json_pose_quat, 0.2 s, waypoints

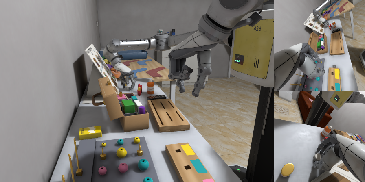R 598 -390 20, -1 0 -100, -70 71 0, 37, tips 14 24 134, 25 77 135, 7 78 136, -11 44 71. L 504 287 204, 0 0 -100, -50 87 0, 13, tips 15 -30 134, 16 -71 136, 7 -47 79, -11 -43 71. Base. Camera 698 730 354, -13 -94 -31, -99 15 -3
{"right": {"position": [0.598, -0.390, 0.020], "rotation": [0.003, 0.378, -0.926, 0.001], "gripper": 0.037, "thumb": [0.014, 0.024, 0.134], "index": [0.025, 0.077, 0.135], "middle": [0.007, 0.078, 0.136], "ring": [-0.011, 0.044, 0.071]}, "left": {"position": [0.504, 0.287, 0.204], "rotation": [0.002, -0.259, 0.966, 0.002], "gripper": 0.013, "thumb": [0.015, -0.030, 0.134], "index": [0.016, -0.071, 0.136], "middle": [0.007, -0.047, 0.079], "ring": [-0.011, -0.043, 0.071]}, "base": [0.000, 0.000, 0.000]}

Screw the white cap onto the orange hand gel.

{"right": {"gripper": 0.028, "thumb": [0.015, 0.030, 0.134], "index": [0.025, 0.072, 0.135], "middle": [0.007, 0.072, 0.136]}, "left": {"index": [0.016, -0.072, 0.135], "middle": [0.007, -0.047, 0.080]}}
